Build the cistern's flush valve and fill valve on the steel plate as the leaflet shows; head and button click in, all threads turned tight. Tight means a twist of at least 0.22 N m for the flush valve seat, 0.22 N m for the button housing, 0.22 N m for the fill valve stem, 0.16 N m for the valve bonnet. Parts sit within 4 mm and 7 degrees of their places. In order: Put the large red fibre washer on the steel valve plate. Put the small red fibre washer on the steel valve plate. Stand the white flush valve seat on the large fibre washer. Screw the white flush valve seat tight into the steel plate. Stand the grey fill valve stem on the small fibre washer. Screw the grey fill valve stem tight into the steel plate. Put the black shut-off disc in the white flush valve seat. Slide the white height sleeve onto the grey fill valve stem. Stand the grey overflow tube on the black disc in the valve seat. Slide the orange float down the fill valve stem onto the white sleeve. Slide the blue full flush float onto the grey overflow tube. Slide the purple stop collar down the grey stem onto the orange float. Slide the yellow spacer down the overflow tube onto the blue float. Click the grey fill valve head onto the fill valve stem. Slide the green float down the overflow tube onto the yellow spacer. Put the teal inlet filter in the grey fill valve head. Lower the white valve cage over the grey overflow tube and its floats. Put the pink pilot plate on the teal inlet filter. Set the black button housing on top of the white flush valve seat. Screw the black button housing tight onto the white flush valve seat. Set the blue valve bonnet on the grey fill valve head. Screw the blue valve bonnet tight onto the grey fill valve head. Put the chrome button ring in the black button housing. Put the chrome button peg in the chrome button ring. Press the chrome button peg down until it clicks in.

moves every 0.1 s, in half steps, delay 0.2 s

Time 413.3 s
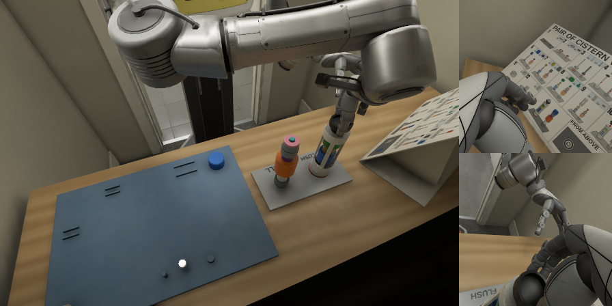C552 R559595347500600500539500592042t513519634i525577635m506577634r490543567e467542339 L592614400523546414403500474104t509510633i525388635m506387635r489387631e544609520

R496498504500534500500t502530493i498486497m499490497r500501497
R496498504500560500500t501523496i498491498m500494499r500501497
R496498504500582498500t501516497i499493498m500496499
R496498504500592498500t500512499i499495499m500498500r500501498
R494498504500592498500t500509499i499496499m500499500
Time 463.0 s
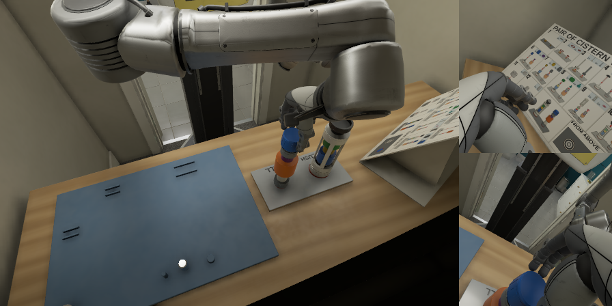C552 R529594337501600501479499598051t513517634i525585636m507584635r489543571e454535333 L592614400523546414403500474104t509510633i525388635m506387635r489387631e544610520

hold
hold
Re502522504
Re504542506
Re502554510
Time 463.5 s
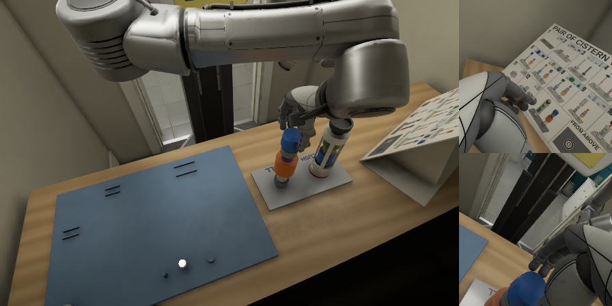C552 R529594337500600500477500597051t513517634i525585636m507584635r489543571e456535334 L592614400523546414403500474104t509510633i525388635m506387635r489387631e544610520

hold
R498498500
hold
hold
Ri500499500
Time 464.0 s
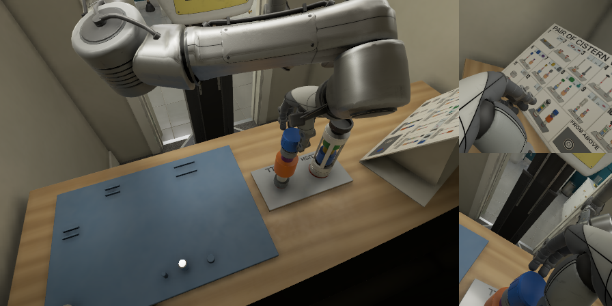C552 R529594336500600500477500597051t513517634i525585636m507584635r489543571e456543335 L592614400523546414403500474104t509510633i525388635m506387635r489387631e544609520

Rt501504500i500496500m500497500
Rt501505500i500494500m500495500
Rt501505500i500494500
Rt500499500i500494500m500496500
Rt500499500i500494500m500496500
Ri500499500m500496501
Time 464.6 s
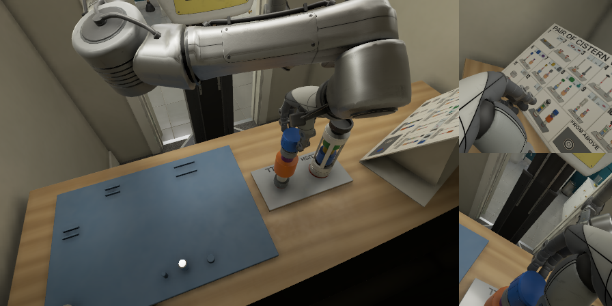C552 R529594336500600500477500597043t513520634i525579636m507580635r489543571e456543335 L592614400523546414403500474104t509510633i525388635m506387635r489387631e544609520

Rm500495500
Rt500505499i500496499m500499499
Rt501511498i499492498m500497498r500500498
Rt501516498i499490498m500495498r500500497
Rt501515498i499490498m500493498r500500497e502488498
Rt501514498r500500497
R498498502500516500500t501514497r500500497e488486494
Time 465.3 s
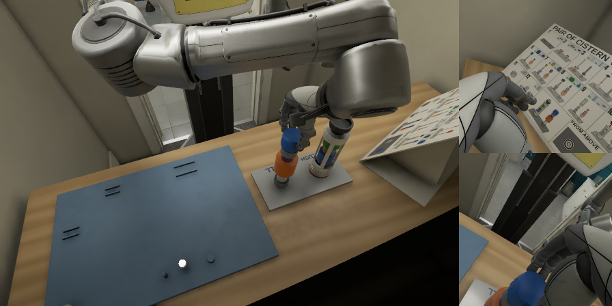C552 R529594337500600500477500597040t514520634i526576636m507577635r489543569e456542335 L592614400523546414403500474104t509510633i525388635m506387635r489387631e544610520

R498498502500542500500t501514497r500500497
R496498502500572500500t501515497r500500497
R496498502500596498500t501514498r500501497e405532484
R496498500500610498500t501515498r500501497
R494498500500616498500t501515498r500501497
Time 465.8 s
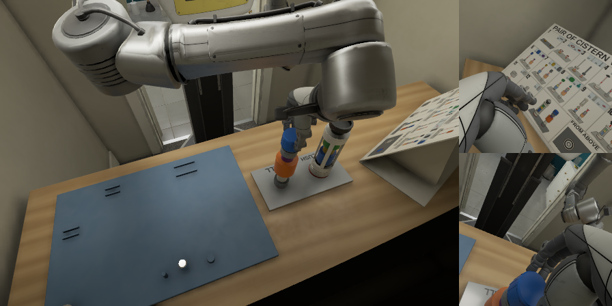C552 R530595337499600499513501599040t514520634i526576636m507576635r489543564e444543332 L592614400523546414403500474104t509510633i525388635m506387635r489387631e544610520

R496498502500614498500t501515498r500501498
R496500504500608496500t501514497
R496500504500600496500t501515497r500502499
R496498504500594496500t501515497
R498498504500594498500t501514498
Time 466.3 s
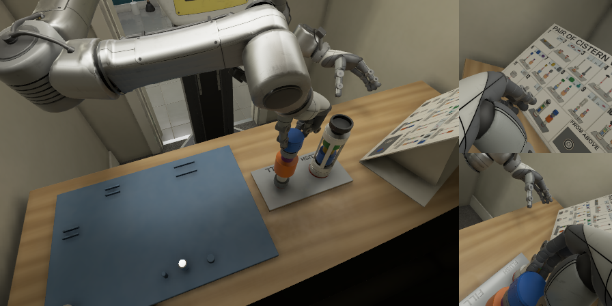C552 R529595336499600499589501545040t514520634i526576636m507576635r489545561e421547331 L592614400523546414403500474104t509510633i525388635m506387635r489387631e544610520

R498500504500600498500t501514498e491560518
R498500506498606498500t501514498
R498498506498610500500t501514498
R498498506498614500500t501514498
R500500506498616500500t501514498e590532513
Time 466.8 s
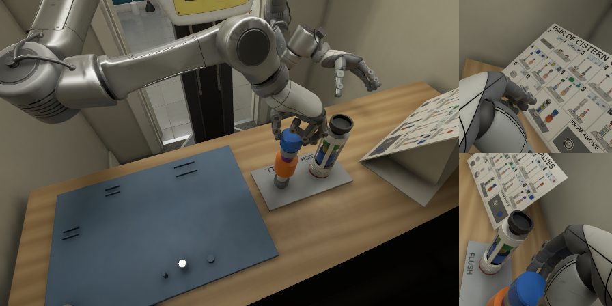C552 R529595336500600500592500460040t514520634i526576636m507577635r489547560e420560335 L592614400523546414403500474104t509510633i525388635m506387635r489387631e544610520

R500498506498604502500t501514498
R500498506500586502500t501514497e584500507
R498498506500556502500t501514497m500494499e560486502
R498498506498526504500t501514497
Rt501514498
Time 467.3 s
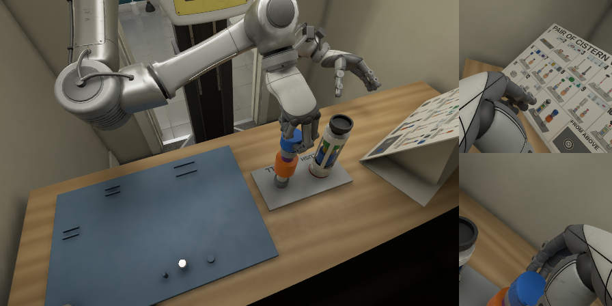C552 R529595336501600500533500406040t514520634i526576636m507577635r489547560e436565338 L592614400523546414403500474104t509510633i525388635m506387635r489387631e544610520

Rt501514498
R498498506502500500500t501513498
Rt500506499i499495499m500497499e500490496
Rt500499500i500499500m500499500
Ri500501500m500501500e500486494
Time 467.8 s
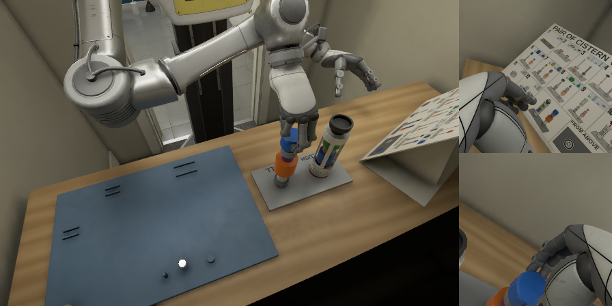C552 R529595336500600499522499402040t514520634i526577636m507577635r489547560e440563337 L592614400523546414403500474104t509510633i525388635m506387635r489387631e544610520

Rt500499500
R498500504t500499500i500501500m500501500
Rt500498500m500501500
Rt499495500i500505500m500505500r500499501
Rt500497500i499507499m500506500r500498505
Rt500499500r500499506
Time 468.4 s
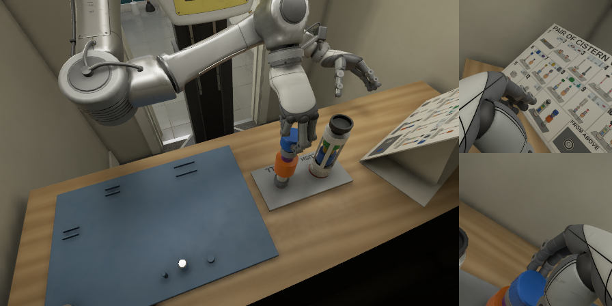C552 R529595337500600500522500402046t513518634i527580636m507580635r489547560e440561336 L592614400523546414403500474104t509510633i525388635m506387635r489387631e544610520

Rt500501500i499501500m500501500r500499506
R498498500500484500500r500499506e484482491
R498498502500460500500t500501500e461466483
R498498502500434500500r500499503
R496496502500412500500e418482489
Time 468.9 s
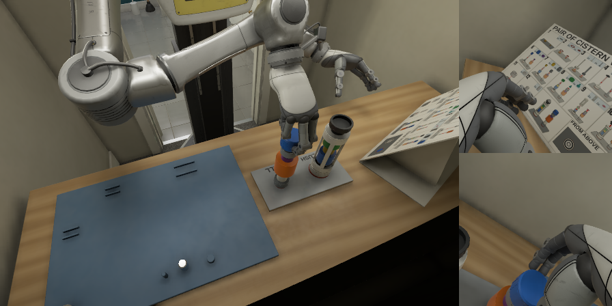C552 R529595337500600500526500403053t513516634i525585636m507585635r489544568e439560336 L592614400523546414403500474104t509510633i525388635m506387635r489387631e544610520

R496498500502400498500
R496498500502396498500
R498496500502398498500
R498496502502400496500
R498496502502406496500
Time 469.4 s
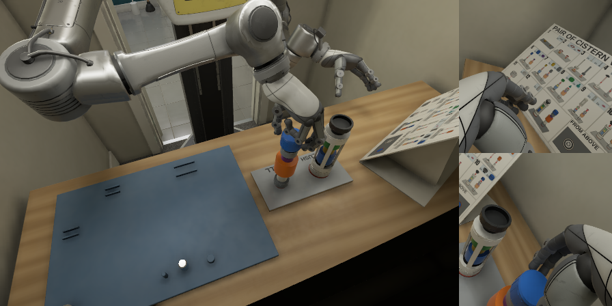C552 R529595337498600499589501455052t513517634i525585636m507585635r489543571e419549332 L592614400523546414403500474104t509510633i525388635m506387635r489387631e544610520

R498494500502414498500
R500494500502420498500
R500496500502422498500
R500496500502418498500
R500496502502412500500
